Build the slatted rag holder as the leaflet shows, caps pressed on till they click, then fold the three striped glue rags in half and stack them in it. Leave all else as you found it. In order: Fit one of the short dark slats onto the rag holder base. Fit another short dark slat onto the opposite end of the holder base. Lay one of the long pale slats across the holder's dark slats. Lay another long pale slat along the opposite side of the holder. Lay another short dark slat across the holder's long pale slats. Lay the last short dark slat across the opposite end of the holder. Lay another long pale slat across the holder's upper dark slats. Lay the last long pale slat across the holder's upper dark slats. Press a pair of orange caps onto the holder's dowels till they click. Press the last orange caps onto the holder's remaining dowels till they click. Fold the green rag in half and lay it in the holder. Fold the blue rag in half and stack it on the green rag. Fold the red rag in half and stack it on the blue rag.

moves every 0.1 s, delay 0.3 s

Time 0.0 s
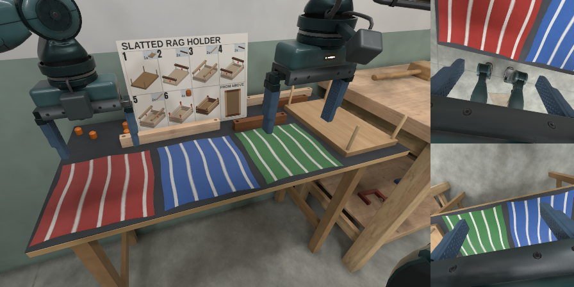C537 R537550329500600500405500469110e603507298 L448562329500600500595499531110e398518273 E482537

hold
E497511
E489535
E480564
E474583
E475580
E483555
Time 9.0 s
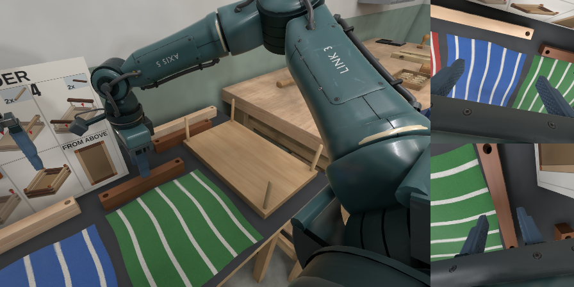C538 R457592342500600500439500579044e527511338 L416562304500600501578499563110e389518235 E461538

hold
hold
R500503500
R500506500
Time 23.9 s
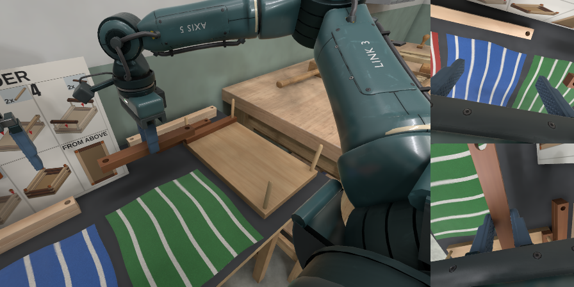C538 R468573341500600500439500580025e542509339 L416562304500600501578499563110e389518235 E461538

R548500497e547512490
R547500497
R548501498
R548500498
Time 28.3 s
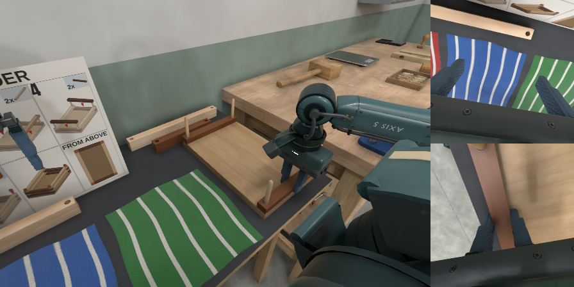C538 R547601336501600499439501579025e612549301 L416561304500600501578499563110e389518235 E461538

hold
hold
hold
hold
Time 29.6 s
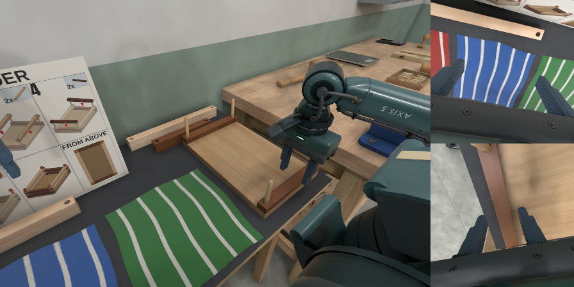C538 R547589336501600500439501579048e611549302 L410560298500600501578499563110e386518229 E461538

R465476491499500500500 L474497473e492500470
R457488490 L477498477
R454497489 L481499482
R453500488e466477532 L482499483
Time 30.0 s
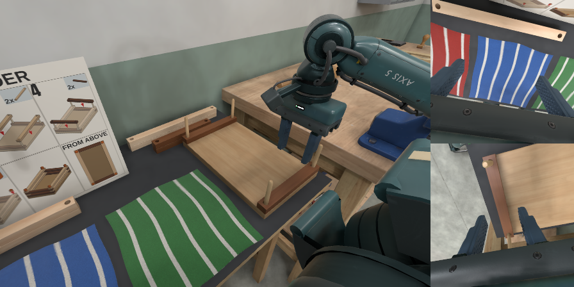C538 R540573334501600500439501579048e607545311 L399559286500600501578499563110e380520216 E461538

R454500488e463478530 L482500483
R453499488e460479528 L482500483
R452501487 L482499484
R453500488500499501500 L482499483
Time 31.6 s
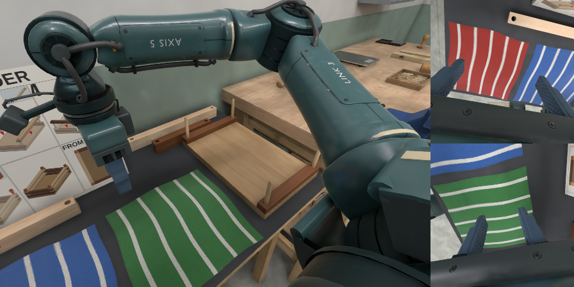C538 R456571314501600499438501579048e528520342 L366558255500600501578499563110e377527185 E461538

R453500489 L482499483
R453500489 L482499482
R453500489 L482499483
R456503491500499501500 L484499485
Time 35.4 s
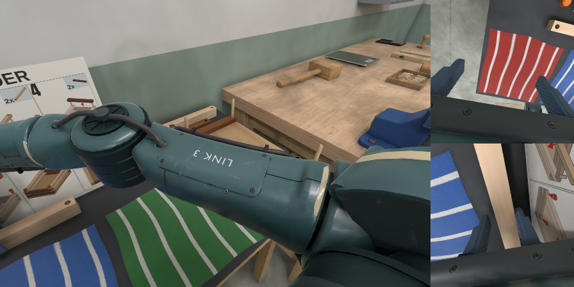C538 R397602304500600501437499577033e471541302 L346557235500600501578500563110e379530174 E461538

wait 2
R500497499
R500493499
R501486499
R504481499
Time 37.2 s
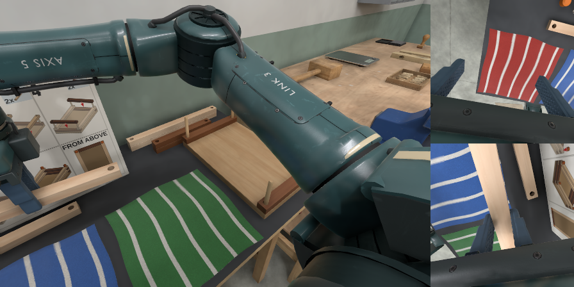C538 R429573307500600501449499586025e497520328 L346557235500600501578500563110e379530174 E461538

R545499519500515499500e546496515
R545499519500515499500e547496512
R545499518500515500500
R545499519500516500500
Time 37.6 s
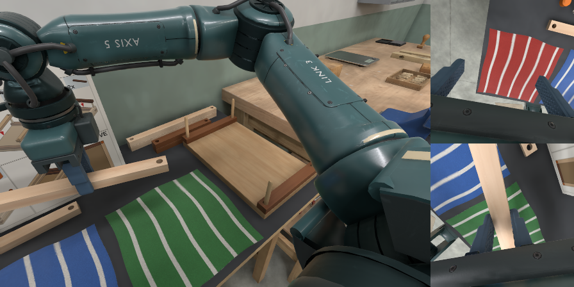C538 R449571314500600500468500595025e516518338 L346557235500600501578500563110e379530174 E461538

R545499520500516499500
R545499520499515499500
R544499521499515499500
R543500524500516499500
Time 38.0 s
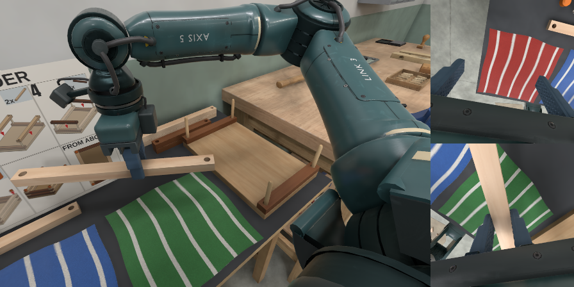C538 R469570322500600501491499600025e538518342 L346557235500600501578500563110e379530174 E461538

R541500525501515500500e545509491
R542500526500515500500e545511488
R541500526500515499500e540512487
R540500528500515499500
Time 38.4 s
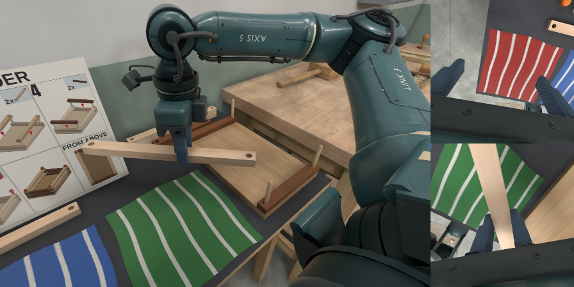C538 R489570331501600500515500599025e559522342 L346557235500600501578500563110e379530174 E461538

R538500530501514500500
R538501531501514500500
R537501530500514499500
R537501530500514499500
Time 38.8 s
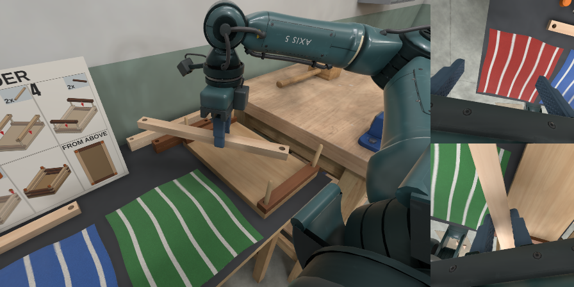C538 R507570343500600499537500593025e578527336 L346557235500600501578500563110e379530174 E461538

R538500531501515499500
R537500531501515500500
R536501530500514500500
R535501528500513499500
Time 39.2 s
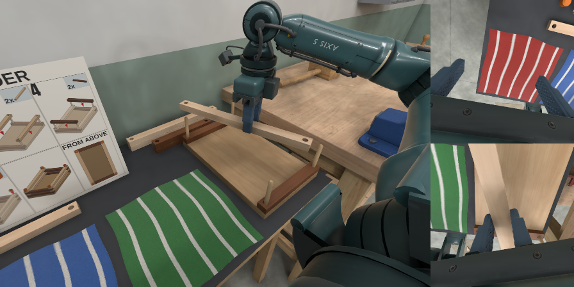C538 R524571356501600499557500582025e589534330 L346557235500600501578500563110e379530174 E461538

R530502525501511499500
R524504520501509500500
R516509514501506500500
R509514508501504500500
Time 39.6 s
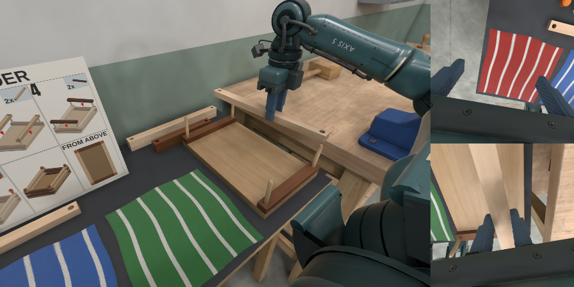C538 R538571367501600499571500570025e594538325 L346557235500600501578500563110e379530174 E461538

R504513503500502500500
R501508501
R500504500
R500501500
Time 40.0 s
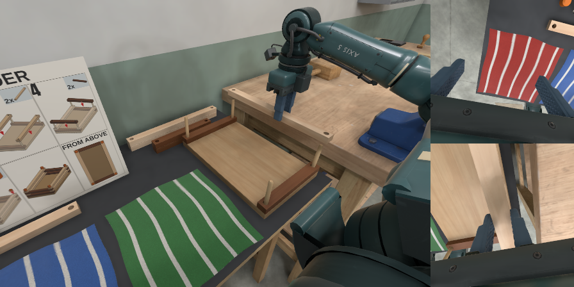C538 R547576374501600499579499562025e596539323 L346557235500600501578500563110e379530174 E461538

hold
hold
hold
hold
hold
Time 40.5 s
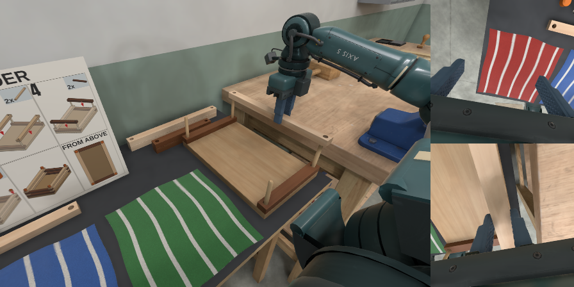C538 R547578374501600499579500562025e597540323 L346557235500600501578500563110e379530174 E461538

R499500499
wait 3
R500501501
R500503501501500500500
R500505501
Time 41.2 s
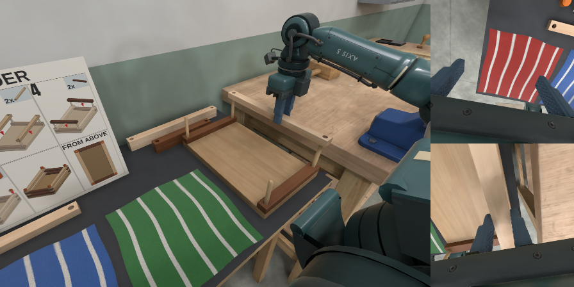C538 R546578374501600499579499562025e597540323 L346557235500600501578500563110e379530174 E461538

R500505501
R500505501
R500506500
R500508499
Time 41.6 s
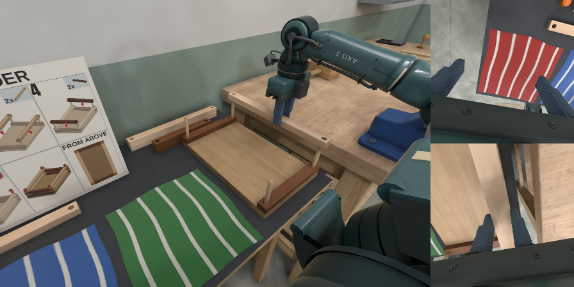C538 R546580374501600500579499562025e597540323 L346557235500600501578500563110e379530174 E461538

R500511500
R500515500
R500519500
R500521500
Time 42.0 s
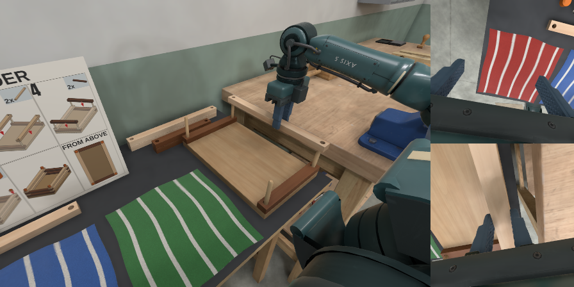C538 R547583374501600500578499562025e597541323 L346557235500600501578500563110e379530174 E461538

R500520500
R500515499
R500510499
R500508500
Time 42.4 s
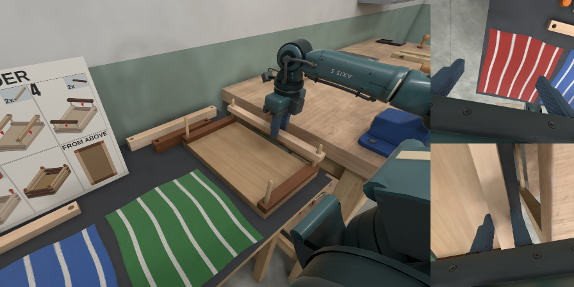C538 R546590374501600500578499562025e598541322 L346557235500600501578500563110e379530174 E461538

R500506500
R500503500
hold
hold
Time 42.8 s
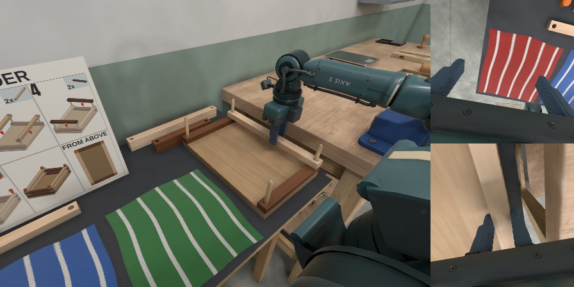C538 R547596374501600500578499562025e598542322 L346557235500600501578500563110e379530174 E461538

R500500500500500500513
hold
hold
hold
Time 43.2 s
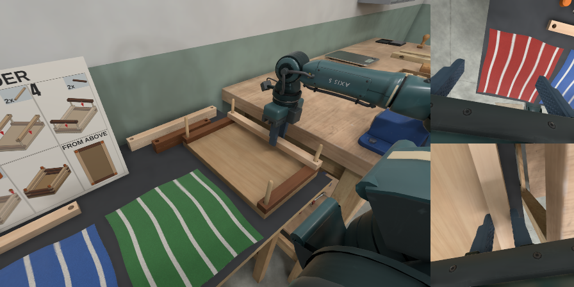C538 R547597374501600500578499562027e598542322 L346557235500600501578500563110e379530174 E461538

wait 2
R500497500500500500516
R500492500
R500486500
R500480500
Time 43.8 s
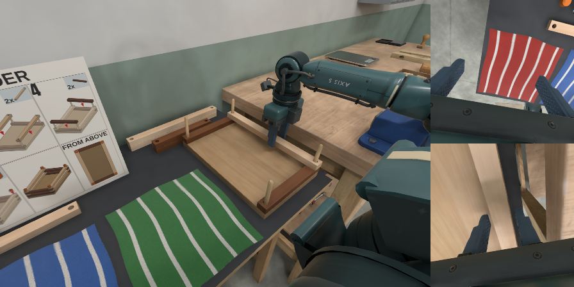C538 R547597374501600500578499562039e598542322 L346557235500600501578500563110e379530174 E461538

R500472500
R498466499
R491463495500497500500
R481464491500494500500
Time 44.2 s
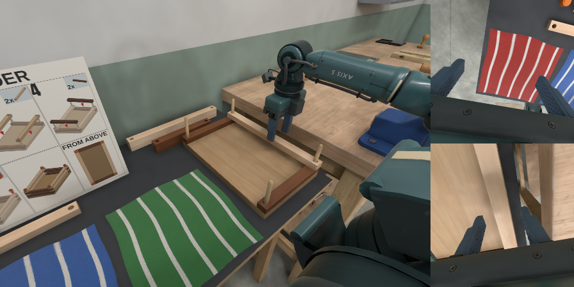C538 R547589374501600500578499562054e598542322 L346557235500600501578500563110e379530174 E461538

R470476485500490500500e488487511 Le501500500
R462490480499487500500
R458497478500486500500
R456502477499486500500
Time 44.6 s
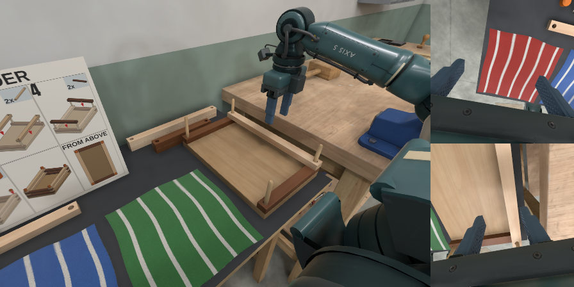C538 R540574371501600500574499567054e595539324 L346557235500600501578500563110e379530174 E461538

R456501477499486500500
R457501477500486500500
R457501478500485501500
R458501478499486501500
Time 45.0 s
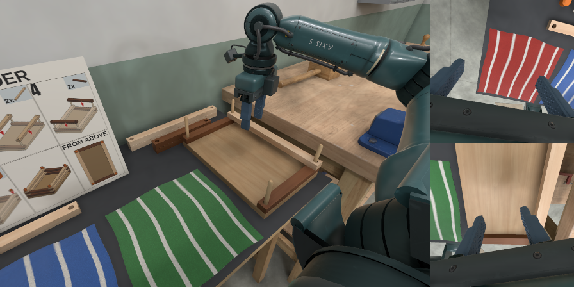C538 R522573362501600500558499581054e588534330 L346557235500600501578500563110e379530174 E461538

R457501477500486500500e467487514
R457501477500486500500e465485512
R457501478500486501500
R457501478500486501500
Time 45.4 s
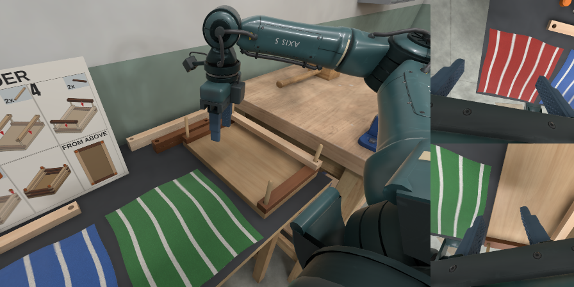C538 R503573352501600500539499592054e576529337 L346557235500600501578500563110e379530174 E461538

R457501478499486500500
R457501478499486500500
R457500478500485501500
R458500477500485501500e457492499
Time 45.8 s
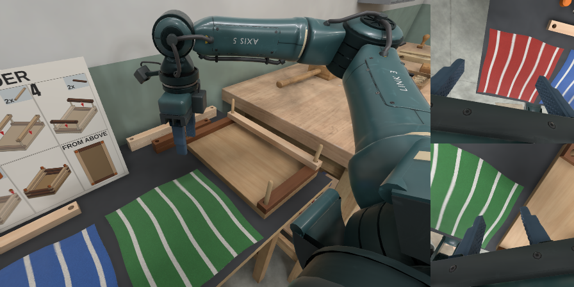C538 R483574342501600501518499598054e559523342 L346557235500600501578500563110e379530174 E461538

R458501478500486501500
R458501478500487501500
R457501478500486500500
R457501478500485500500
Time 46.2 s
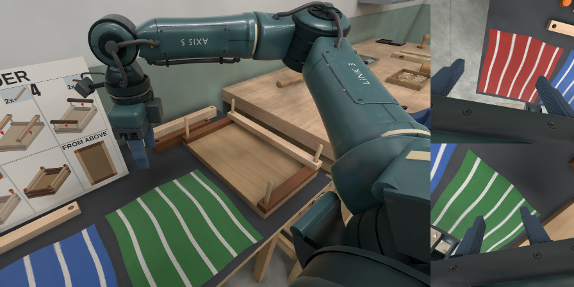C538 R464574333501600500495500600054e539520343 L346557235500600501578500563110e379530174 E461538

R458501478500486501500
R458501478500486501500
R457500478500486501500
R457501478500486501500
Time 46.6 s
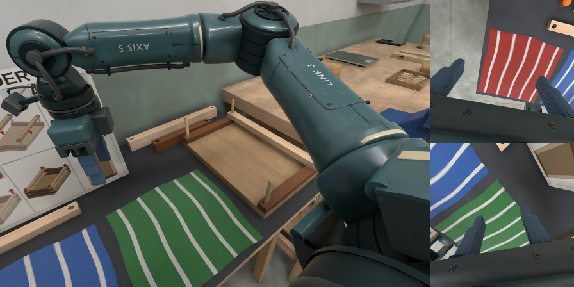C538 R445574323501600501473500596054e519520340 L346557235500600501578500563110e379530174 E461538

R457502478500486501500
R457504478500487501500
R459510480500488500500
R461518483500490500500
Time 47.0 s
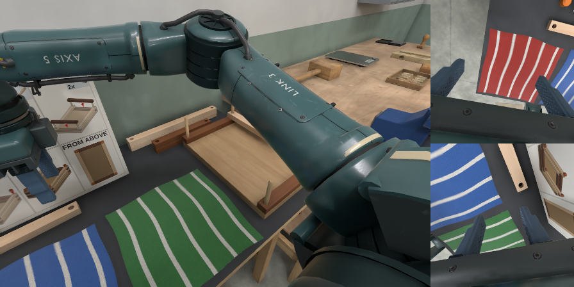C538 R425574313501600500453500588054e500522331 L346557235500600501578500563110e379530174 E461538

R466526488500493501500
R472532492500496501500
R478532495
R484529497501500501500
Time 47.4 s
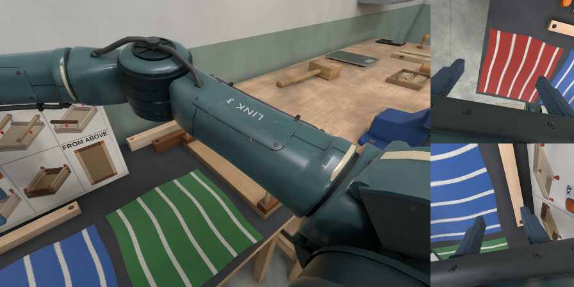C538 R407580305501600500439501579054e482527316 L346557235500600501578500563110e379530174 E461538

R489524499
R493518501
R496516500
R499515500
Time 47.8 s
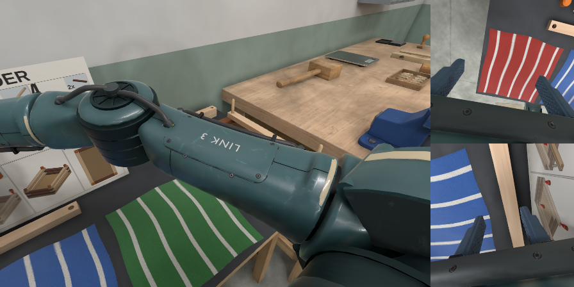C538 R399594302501600500437500577054e473536305 L346557235500600501578500563110e379530174 E461538

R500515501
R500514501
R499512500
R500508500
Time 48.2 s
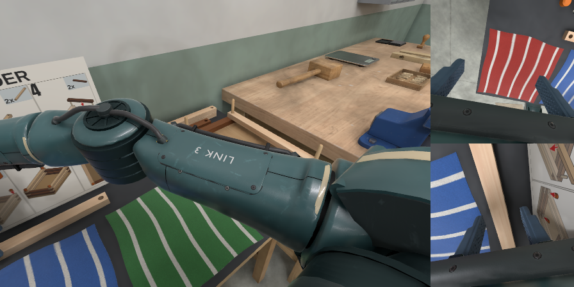C538 R397600302501600500437500577054e471540302 L346557235500600501578500563110e379530174 E461538

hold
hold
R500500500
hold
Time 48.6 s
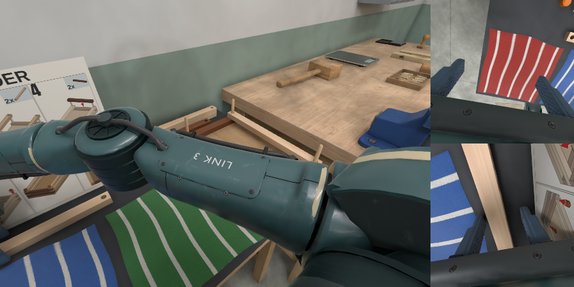C538 R397605303501600501437500577054e471543302 L346557235500600501578500563110e379530174 E461538

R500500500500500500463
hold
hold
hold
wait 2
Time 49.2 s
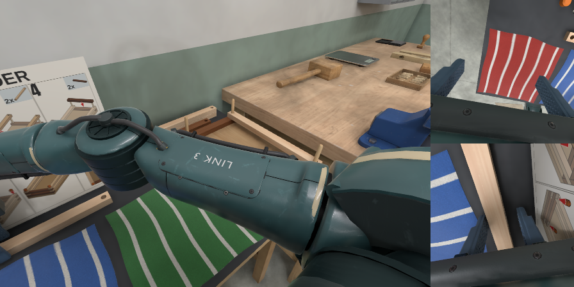C538 R397605303501600501437500577040e471543302 L346557235500600501578500563110e379530174 E461538

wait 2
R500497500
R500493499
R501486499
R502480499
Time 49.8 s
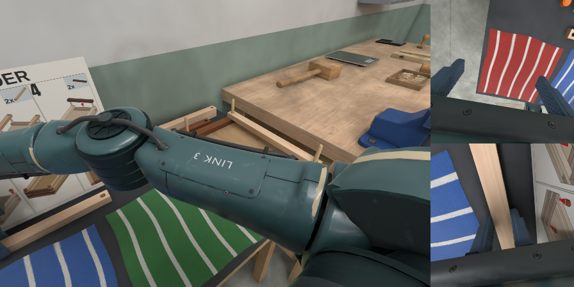C538 R397605303501600501437500578025e471543302 L346557235500600501578500563110e379530174 E461538

R505475500500501500500
R510474501
R519473503500503500500
R528473504500505500500e524476532
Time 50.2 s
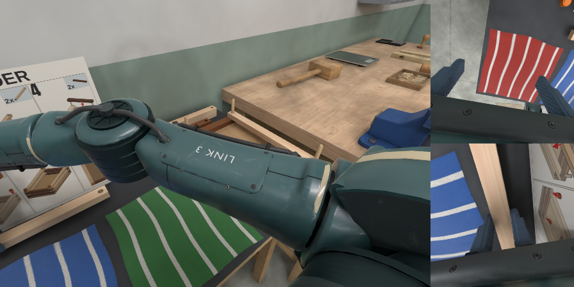C538 R397600302500600501437500577025e472540303 L346557235500600501578500563110e379530174 E461538

R534471505499505499500e528473531
R537470506499506499500e530476529
R539471508500507499500
R541474510500509499500
